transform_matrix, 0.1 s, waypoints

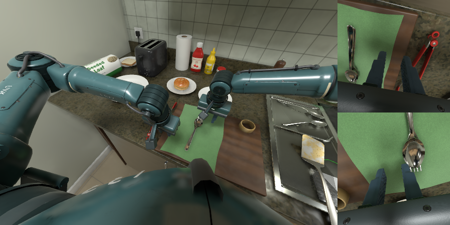R 484 -80 78, 17 -5 -98, 25 97 0, 26. L 360 89 101, 26 -5 -97, 23 97 1, 26. Base. Camera 107 18 492, 66 15 -73, 22 -98 0
right matrix: -0.954 0.248 0.170 0.484 0.243 0.969 -0.048 -0.080 -0.177 -0.004 -0.984 0.078; gripper: 0.026
left matrix: -0.938 0.235 0.257 0.360 0.229 0.972 -0.053 0.089 -0.262 0.009 -0.965 0.101; gripper: 0.026
base: 0.000 0.000 0.000

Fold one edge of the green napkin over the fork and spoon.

right matrix: -0.911 0.250 0.329 0.534 0.232 0.968 -0.093 -0.130 -0.341 -0.008 -0.940 0.069
left matrix: -0.941 0.231 0.248 0.346 0.224 0.973 -0.057 0.011 -0.254 0.002 -0.967 0.093
